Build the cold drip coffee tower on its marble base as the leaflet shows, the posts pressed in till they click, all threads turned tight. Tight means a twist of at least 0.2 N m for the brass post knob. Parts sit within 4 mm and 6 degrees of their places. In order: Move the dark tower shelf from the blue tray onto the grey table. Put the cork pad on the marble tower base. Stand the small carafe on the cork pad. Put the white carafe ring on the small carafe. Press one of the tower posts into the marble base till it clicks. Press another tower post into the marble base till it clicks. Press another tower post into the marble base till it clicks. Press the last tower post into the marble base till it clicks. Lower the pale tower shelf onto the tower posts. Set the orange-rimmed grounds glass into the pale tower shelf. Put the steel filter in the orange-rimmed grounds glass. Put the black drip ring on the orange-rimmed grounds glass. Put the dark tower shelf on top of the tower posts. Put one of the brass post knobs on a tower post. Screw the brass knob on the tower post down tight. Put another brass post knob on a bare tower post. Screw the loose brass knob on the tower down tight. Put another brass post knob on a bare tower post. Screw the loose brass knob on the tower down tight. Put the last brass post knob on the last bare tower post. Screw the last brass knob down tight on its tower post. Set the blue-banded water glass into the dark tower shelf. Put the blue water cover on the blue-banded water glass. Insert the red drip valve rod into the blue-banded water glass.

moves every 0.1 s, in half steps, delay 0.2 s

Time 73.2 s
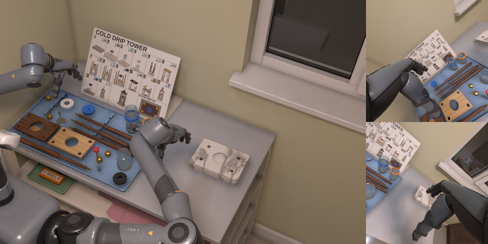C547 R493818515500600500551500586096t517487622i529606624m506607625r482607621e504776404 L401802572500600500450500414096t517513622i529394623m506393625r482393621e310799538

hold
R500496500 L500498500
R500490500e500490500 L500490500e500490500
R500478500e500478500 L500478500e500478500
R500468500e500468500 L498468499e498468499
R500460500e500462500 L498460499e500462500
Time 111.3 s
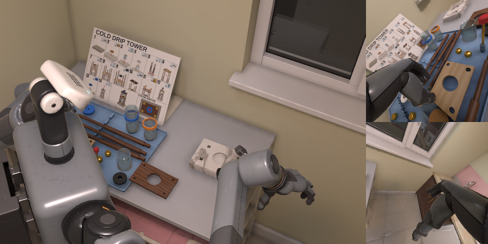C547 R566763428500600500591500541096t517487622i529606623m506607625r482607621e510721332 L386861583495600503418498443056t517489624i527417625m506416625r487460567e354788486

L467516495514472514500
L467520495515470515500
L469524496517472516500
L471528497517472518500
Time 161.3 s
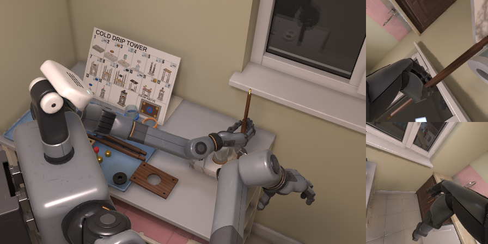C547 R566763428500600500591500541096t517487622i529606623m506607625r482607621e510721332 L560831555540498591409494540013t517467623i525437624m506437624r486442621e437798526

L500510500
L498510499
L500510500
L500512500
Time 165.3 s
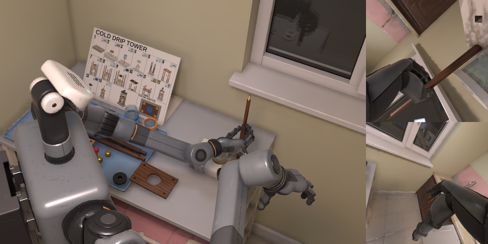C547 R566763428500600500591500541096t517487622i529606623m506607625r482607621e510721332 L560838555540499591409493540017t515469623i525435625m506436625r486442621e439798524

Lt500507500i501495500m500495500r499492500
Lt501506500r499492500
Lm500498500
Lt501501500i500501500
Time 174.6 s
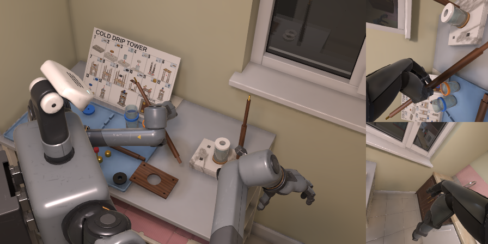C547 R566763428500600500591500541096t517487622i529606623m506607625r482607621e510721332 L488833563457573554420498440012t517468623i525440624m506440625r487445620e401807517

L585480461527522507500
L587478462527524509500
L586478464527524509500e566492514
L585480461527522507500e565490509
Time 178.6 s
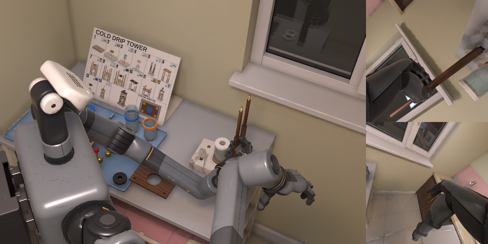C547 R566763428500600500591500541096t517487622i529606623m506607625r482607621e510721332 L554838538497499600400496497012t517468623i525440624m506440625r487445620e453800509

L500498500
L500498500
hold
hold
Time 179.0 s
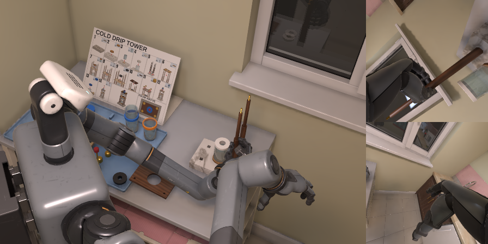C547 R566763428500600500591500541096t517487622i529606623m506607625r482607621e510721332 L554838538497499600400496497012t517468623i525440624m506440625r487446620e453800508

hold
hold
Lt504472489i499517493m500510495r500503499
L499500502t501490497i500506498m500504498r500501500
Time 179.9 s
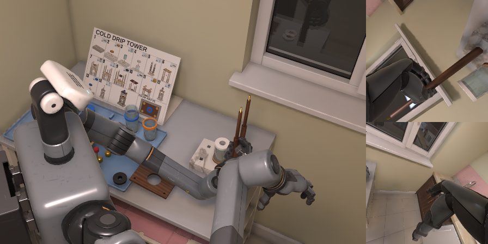C547 R566763428500600500591500541096t517487622i529606623m506607625r482607621e510721332 L554838538497499600400496497016t517471623i525438625m506438625r487444620e453800509

Lt500508500i501492500m500492500r499490500
Lt500506500r499489500
Lr499491501
hold
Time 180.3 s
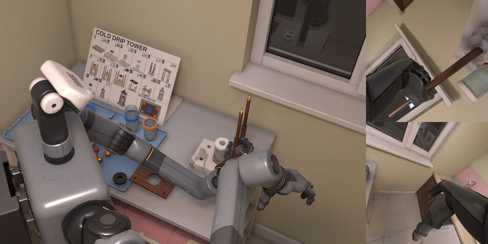C547 R566763428500600500591500541096t517487622i529606623m506607625r482607621e510721332 L554838538497499600400496497030t517477623i526430625m506430625r486434620e453800509

hold
Lr500499500
hold
hold
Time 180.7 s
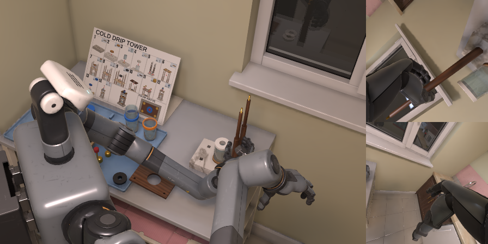C547 R566763428500600500591500541096t517487622i529606623m506607625r482607621e510721332 L554838538497499600400496497032t517478623i526429625m506429625r485429621e453800509

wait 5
L498500504502500496500
L500500506502498494500
hold
L500500500
hold
hold
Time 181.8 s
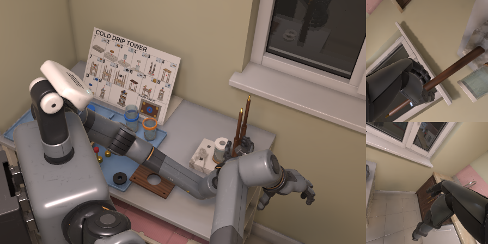C547 R566763428500600500591500541096t517487622i529606623m506607625r482607621e510721332 L554838539496499600400499496032t517478623i526429625m506429625r485429621e454800508

Lt500498500i500503500m500504499r500503500
Lt500496500i499505500m500506499r500505500
Li500505500r500505500
Lt500496500i499505500m500505500r500505500
Lt500497500i499505500m500504500r500505500
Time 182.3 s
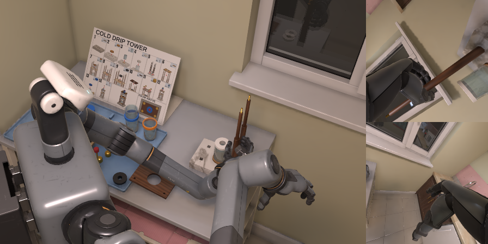C547 R566763428500600500591500541096t517487622i529606623m506607625r482607621e510721332 L554838539496499600400499496025t517475623i525433625m506434624r486433621e454800508

Lt500497500i499505500m500504500r500505500
Lt500497500i499506500m500505500r500505500
Lt500501500i499506500r500505500
Lt501493498i500504498m500501499r500505500
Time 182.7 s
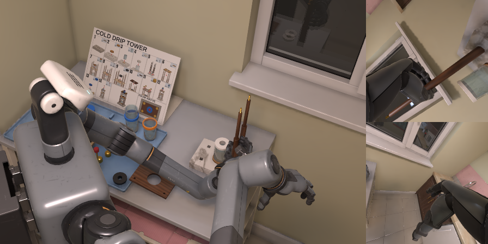C547 R566763428500600500591500541096t517487622i529606623m506607625r482607621e510721332 L554838539496499600400499496017t517473624i525439625m506439625r486439621e454800508

Lt502477492i499511495m500504497
Lt505463485i499518492m500507496
Lt505462483i498521491m500510496r501507497
Li498522490m500511495
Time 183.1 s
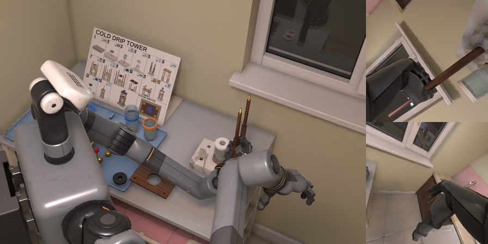C547 R566763428500600500591500541096t517487622i529606623m506607625r482607621e510721332 L554838539496499600400499496013t517469622i525439625m506439624r486442622e454800508

L500498500498502499500i498524490m500512495
L500498500499502497500
Li498523490
L498500499
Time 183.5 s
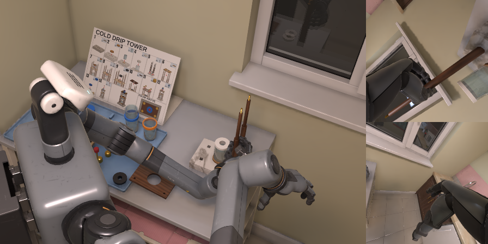C547 R566763428500600500591500541096t517487622i529606623m506607625r482607621e510721332 L554838539497499600400499497013t516469623i525440625m506439624r486442621e453800509

hold
L499500502500500500500
hold
L500508500
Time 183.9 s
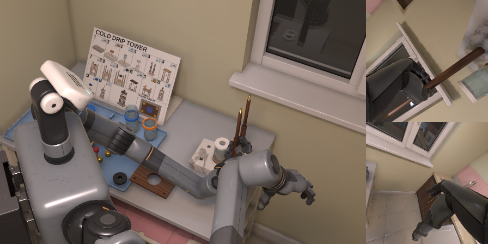C547 R566763428500600500591500541096t517487622i529606623m506607625r482607621e510721332 L554838539497499600400499497013t516470623i525440625m506439624r487443621e453800509

L500516500
L498520499
L498526499
L499526502
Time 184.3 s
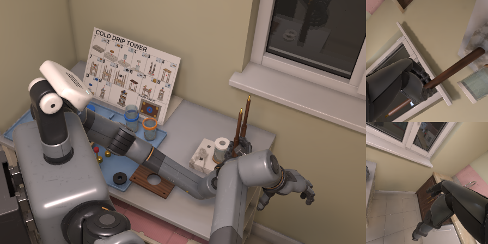C547 R566762428500600501591500541096t517487622i529606623m506607625r482607621e510721332 L554839539497498600400500497013t515470623i525440625m506439624r486442621e454800508

Lt507463483r501507497
L497516501
L497508501
L499500502
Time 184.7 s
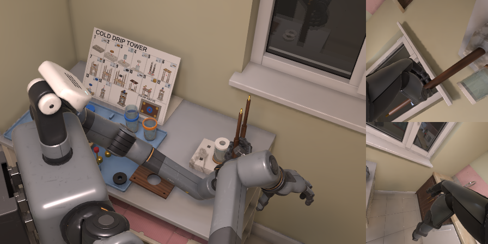C547 R565762428500600501591500541096t517487622i529606623m506607625r482607621e510721332 L554839539497498600400501497013t515469623i525440625m506439624r486442621e454800507

L499494502
L497494501
L497494501
hold
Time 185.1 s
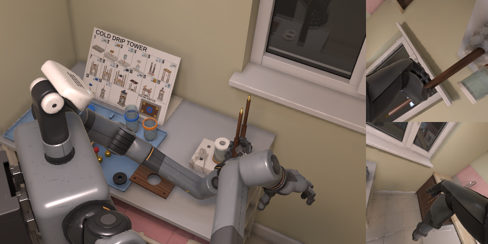C547 R566763428500600500591500541096t517487622i529606623m506607625r482607621e510721332 L554839539497500600400499497013t516469623i525440625m506439624r486442621e453800509

hold
L498498499500500500500t505463483r500505498
hold
hold
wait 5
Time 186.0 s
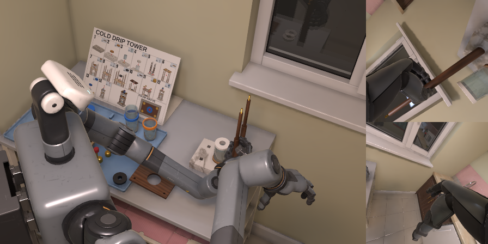C547 R566763428500600500591500541096t517487622i529606623m506607625r482607621e510721332 L554839539497500600400499497014t516470623i525439625m506439625r486442621e453800509

Lt503473490i499517494m500508497r500504499
Lt501492498i500505498m500502499r500501500
Lt500501500i500499500m500499500r500499500
Lt500501500i500499500m500499500r500499500
Lt500502500i500499500m500498500r500498500
Lt500502500i500498500m500498500r500497500
Lt500505500i501493500m500494500r499492499
Lt500505500i501491499m500493500r499490499
L500502500i501494499m500495499r499492500
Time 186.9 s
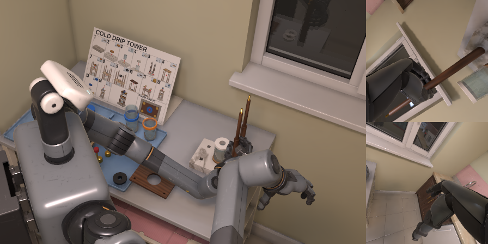C547 R566763428500600500591500541096t517487622i529606623m506607625r482607621e510721332 L554838539497499600400499497021t516473623i525435625m506435625r486438621e453800509

Li500498500m500498500
L501500498t501500500
L499498493i500501500
L500496483
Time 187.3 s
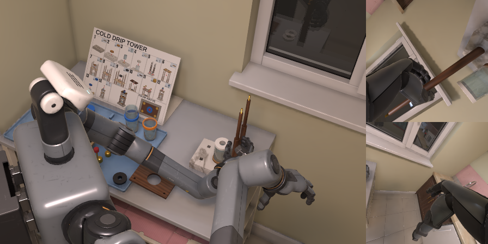C547 R566763428500600500591500541096t517487622i529606623m506607625r482607621e510721332 L554839539497500600400499497031t516477623i526429625m506430624r485430621e453800509

L505496467498498499500
L511496453494498498500
L518498434489496500500
L524498426487494501500
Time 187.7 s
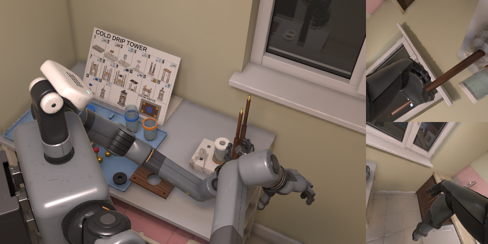C547 R566763428500600500591500541096t517487622i529606623m506607625r482607621e510721332 L555838532496502600400500496030t517477623i526430625m506430625r485430621e455801505

L519498432482492501500
L506500448476490501500
L485502479472488499500
L463504506470486499500
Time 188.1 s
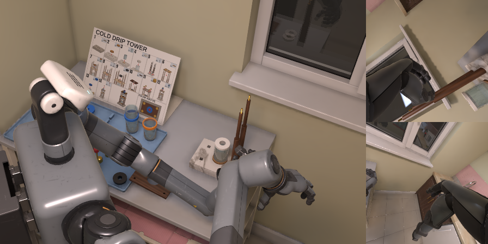C547 R566763428500600500591500541096t517487622i529606623m506607625r482607621e510721332 L558838519491512599400498491030t517477623i526430625m506430625r485430621e460800495

L444506527468486500500
L435506538466486499500
L431506543468486498500e439522538
L431508543468484498500e442516537
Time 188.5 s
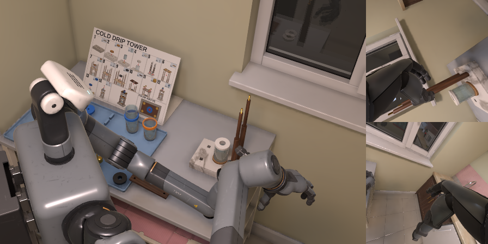C547 R566763428500600500591500541096t517487622i529606623m506607625r482607621e510721332 L547841522481539590402495481030t517477623i526430625m506430625r485430621e449806499

L431508541468484500500e441516528
L433508542468484500500
L431508543468484500500
L428510544470484499500
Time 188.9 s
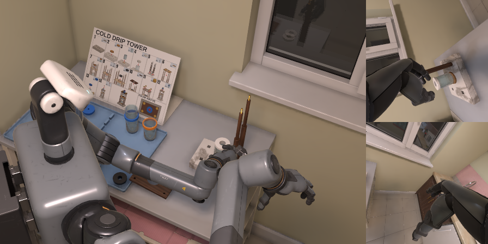C547 R566763428500600500591500541096t517487622i529606623m506607625r482607621e510721332 L534843529473557577404491473030t517477623i526430625m506430625r485430621e436809506

L425510545471482497500
L422512548473480493500
L419512549474480489500
L414512551474478489500
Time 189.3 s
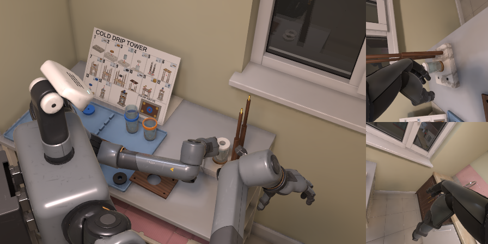C547 R566763428500600500591500541096t517487622i529606623m506607625r482607621e510721332 L515846540466576555408486462030t517477623i526430625m506430625r485430621e421812507

L414512551477476488500
L414514551477476488500
L412514551477478488500e431494494
L412514551477478486500e432492492
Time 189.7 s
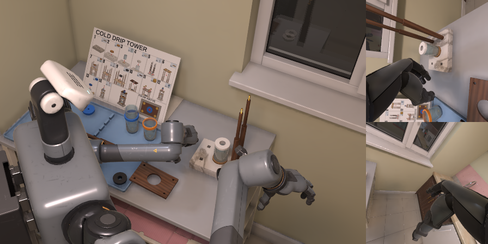C547 R566763428500600500591500541096t517487622i529606623m506607625r482607621e510721332 L496849550466588533415486450030t517477623i526430625m506430625r485430621e405812506

L411518548480476485500e436490482
L410524545484476487500
L410530541488478487500
L409534538493478486500
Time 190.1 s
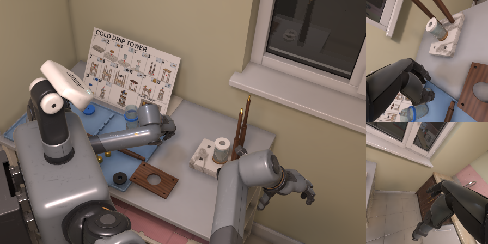C547 R566763428500600500591500541096t517487622i529606623m506607625r482607621e510721332 L480853559471594515422486439030t517477623i526430625m506430625r485430621e391810502

L408536536498476484500
L408538534498476484500
L407540533498478484500
L406542535500478485500
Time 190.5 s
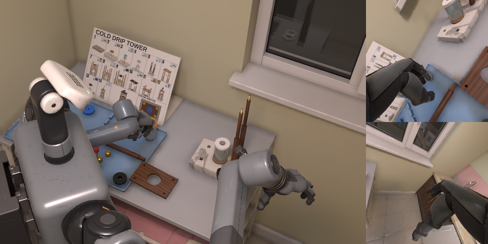C547 R566763428500600500591500541096t517487622i529606623m506607625r482607621e510721332 L457861568482598505433491426030t517477623i526430625m506430625r485430621e378807494

L406542535500476485500
L409540532500478485500
L422534527499480487500
L437528522498484488500
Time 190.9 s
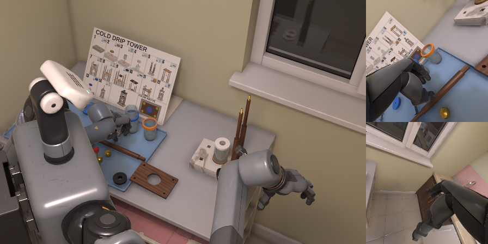C547 R566763428500600500591500541096t517487622i529606623m506607625r482607621e510721332 L437870575493600502446498416030t517477623i526430625m506430625r485430621e371804486

L456520517499490493500
L474512511500494496500
L487504505501496498500
hold
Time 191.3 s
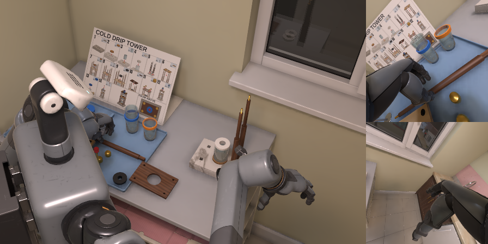C547 R566763428500600500591500541096t517487622i529606623m506607625r482607621e510721332 L428875578499600500453500412030t517477623i526430625m506430625r485430621e369803485

L501500498
hold
hold
hold
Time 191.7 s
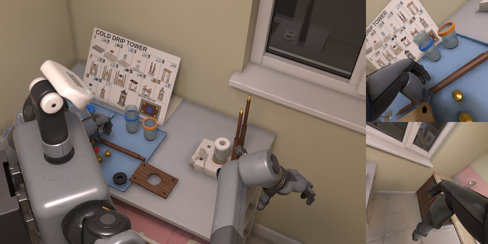C547 R566763428500600500591500541096t517487622i529606623m506607625r482607621e510721332 L427875579500600501454500411030t517477623i526430625m506430625r485430621e369803484

L502510496
L502520494500502500500
L504524495
L502526496
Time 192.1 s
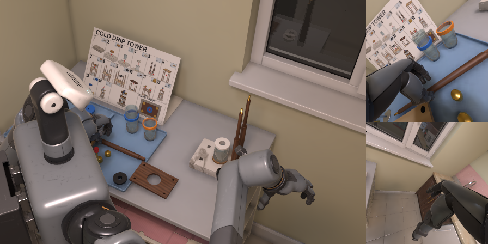C547 R566763428500600500591500541096t517487622i529606623m506607625r482607621e510721332 L427877578500600501454500411030t517477623i526430625m506430625r485430621e370803484

L501522498
L500514500
L500506500
hold
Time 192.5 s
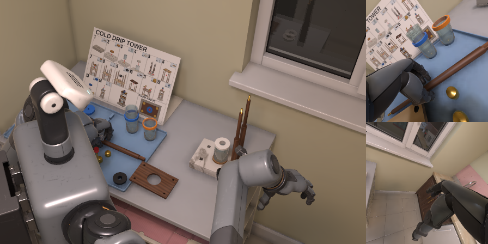C547 R566763428500600500591500541096t517487622i529606623m506607625r482607621e510721332 L427882578500600501454500411030t517477623i526430625m506430625r485430621e372805484

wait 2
Lt500496500i500504500m500505500r500505500
hold
Li500504500m500505500r501506500
Lt500497501i500504500m500506500r501506500
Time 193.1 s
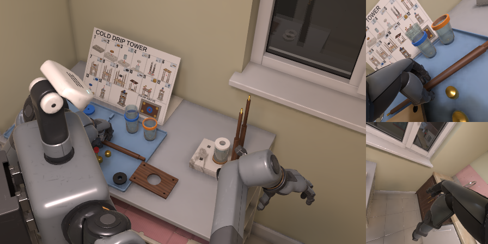C547 R566763428500600500591500541096t517487622i529606623m506607625r482607621e510721332 L427882578500600501454500411026t517475623i525432625m506432625r486432621e372805484

Li500504500m500505500r501506500
Lt500497500i500505500m500506500r501506500
Lt500499500i500505500m500501500r501506500
Li500505500r501506500
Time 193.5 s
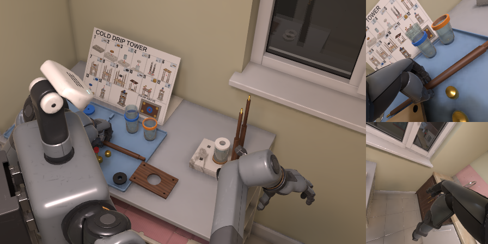C547 R566763428500600500591500541096t517487622i529606623m506607625r482607621e510721332 L427882578500600501454500411018t517472624i525437625m506438625r486439621e372805484

Lt501491498i500503499m500504498r500503500
Lt502475492i499510496m500508497r500504498
Lt505462483i499518492m500512495r500502499
Lt505460480i498521490m500513494r500504498
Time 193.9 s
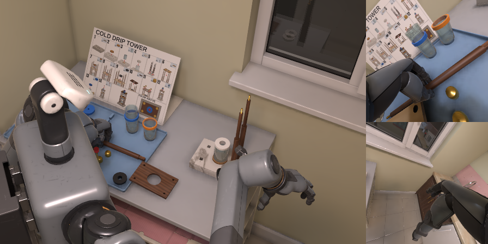C547 R566763428500600500591500541096t517487622i529606623m506607625r482607621e510721332 L427882578500600501454500411015t517471624i525439625m506440625r487444621e372805484

L500492500i498522490m500514494r500506498
L500480500t505462481i498523490
L499466502
L500454500
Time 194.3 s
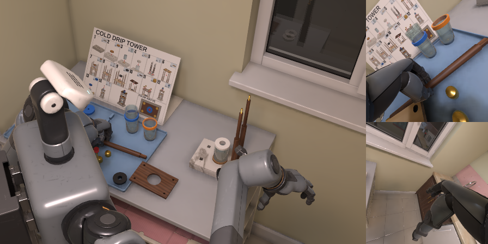C547 R566763428500600500591500541096t517487622i529606623m506607625r482607621e510721332 L427880578499600501454500411013t517469623i525439625m506440625r487445621e371804484

L500458500
L500478500
hold
hold
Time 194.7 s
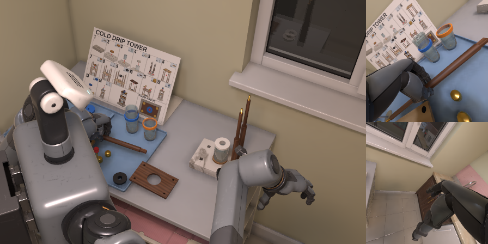C547 R566763428500600500591500541096t517487622i529606623m506607625r482607621e510721332 L427873578499600501454501411013t517469623i525439625m506440625r487445621e368802483

Le492494510
Le471476529
L499498502e456458549
Le455448557
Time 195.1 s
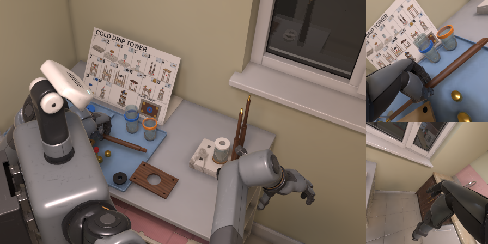C547 R566763428500600500591500541096t517487622i529606623m506607625r482607621e510721332 L427873578499600501454500411013t517469623i525439625m506440625r487445621e365800486

L500500500e460444561
Le466442562
Le475444561
Le484444560
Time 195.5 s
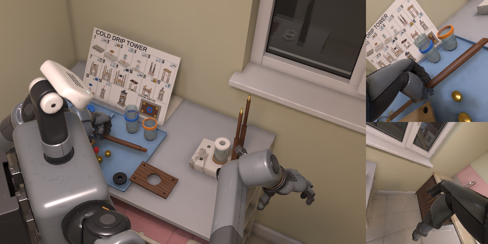C547 R566763428500600500591500541096t517487622i529606623m506607625r482607621e510721332 L427873578499600501454500411013t517469623i525439625m506440625r487445621e357788499

Le491446559
L500500500e495446559
Lt504462482r501506497e503448557
L502500501e508450555
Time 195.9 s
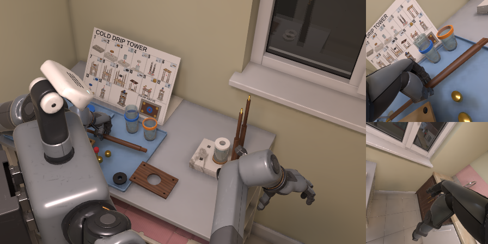C547 R566763428500600500591500541096t517487622i529606623m506607625r482607621e510721332 L427873578499600501454500411013t517469623i525439625m506440625r487445621e354777512

Le510458545
hold
hold
hold
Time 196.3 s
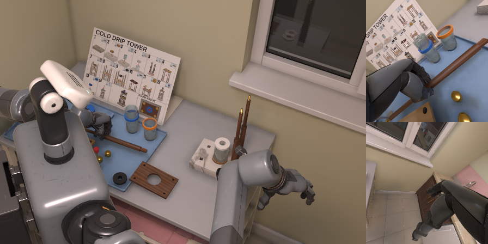C547 R566763428500600500591500541096t517487622i529606623m506607625r482607621e510721332 L427873578499600501453500411013t517469623i525439625m506440625r487445621e356769521

L505492498503502499500
L514486497506506500500
L526474495513510505500e500494504
L535464493519514506500e501492507
